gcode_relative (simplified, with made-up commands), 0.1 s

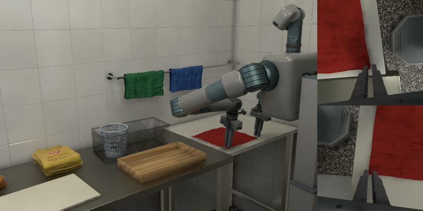R 454 -265 34, 14 1 -99, 99 6 14, 11. L 426 24 38, 14 1 -99, -99 -6 -14, 11. Base. Camera -841 1286 710, 83 -51 -24, -53 -85 -2

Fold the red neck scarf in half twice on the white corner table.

T1 G91 G1 X2.6 Y1.3 Z-3.0
T2 G91 G1 X2.9 Y0.1 Z-3.9
